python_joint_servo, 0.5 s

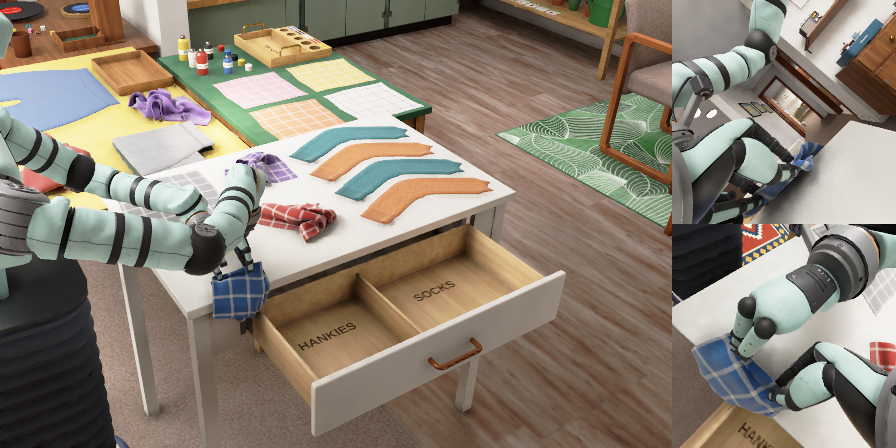R joints 68 32 -63 75 103 -103 -5, 522 -125 880, 1 -58 -81, -2 81 -58, 0, tips 13 30 105, 14 42 105, 5 38 52. L joints 45 17 -51 77 116 -44 -58, 453 -125 882, 2 -59 -81, -1 81 -59, 0, tips 11 -31 105, 15 -41 105, 5 -38 53. Torso joints 288. Base. Camera -6 -1324 1853, 44 71 -55, 85 -52 2
right.servo_j([1.188, 0.556, -1.106, 1.316, 1.791, -1.795, -0.089])
right.gripper.move(0.000)
right.move_thumb(0.013, 0.030, 0.105)
right.move_index(0.014, 0.042, 0.105)
right.move_middle(0.005, 0.038, 0.052)
left.servo_j([0.792, 0.301, -0.888, 1.345, 2.022, -0.767, -1.015])
left.gripper.move(0.000)
left.move_thumb(0.011, -0.031, 0.105)
left.move_index(0.015, -0.041, 0.105)
left.move_middle(0.005, -0.038, 0.053)
torso.move(0.288)
base.move(0.000, 0.000, 0.000)

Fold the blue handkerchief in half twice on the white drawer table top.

right.servo_j([1.227, 0.438, -1.133, 1.221, 1.772, -1.796, -0.054])
right.move_thumb(0.015, 0.048, 0.098)
right.move_index(0.018, 0.024, 0.096)
left.servo_j([0.714, 0.376, -0.828, 1.404, 2.084, -0.834, -1.070])
left.move_thumb(0.015, -0.050, 0.097)
left.move_index(0.017, -0.023, 0.096)
left.move_middle(0.005, -0.038, 0.052)
